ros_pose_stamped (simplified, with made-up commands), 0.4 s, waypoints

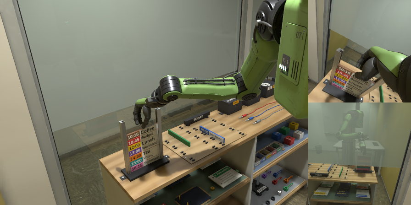R 458 -413 208, 23 -3 -97, 55 -82 16, 15, tips 15 32 124, 24 62 125, 6 62 126, -10 40 66. Base. Camera 402 494 698, 0 -91 -41, -100 3 -7
pose: {position: {x: 0.4583, y: -0.4129, z: 0.2075}, orientation: {x: 0.948, y: 0.297, z: 0.105, w: 0.050}}
gripper: {position: 0.0154}
thumb: {thumb_x: 0.0151, thumb_y: 0.0316, thumb_z: 0.1244}
index: {index_x: 0.0236, index_y: 0.0619, index_z: 0.1252}
middle: {middle_x: 0.0057, middle_y: 0.0622, middle_z: 0.1257}
ring: {ring_x: -0.0099, ring_y: 0.0399, ring_z: 0.0660}
base: {forward: 0.0000, left: 0.0000, turn_left: 0.000}

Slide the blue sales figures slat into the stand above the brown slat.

pose: {position: {x: 0.4567, y: -0.4148, z: 0.2732}, orientation: {x: 0.949, y: 0.293, z: 0.105, w: 0.051}}
thumb: {thumb_x: 0.0144, thumb_y: 0.0321, thumb_z: 0.1245}
index: {index_x: 0.0236, index_y: 0.0622, index_z: 0.1253}
middle: {middle_x: 0.0057, middle_y: 0.0615, middle_z: 0.1258}
ring: {ring_x: -0.0099, ring_y: 0.0400, ring_z: 0.0656}
base: {forward: 0.0002, left: 0.0000, turn_left: 0.000}
